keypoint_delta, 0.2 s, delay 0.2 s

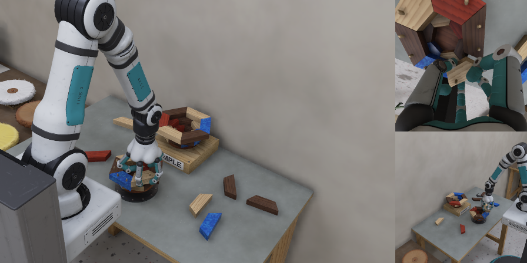R -98 934 1061, -4 100 4, 43 5 -90, 45, tips 0 -26 152, 26 -8 108, 20 28 150, -18 26 150, -25 -9 108. Base. Camera 1048, 5 58 82, 100 -8 0

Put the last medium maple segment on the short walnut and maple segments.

R500508502506502487494500513t500503498i500500500m499498499r500498499l500500500 B500500500
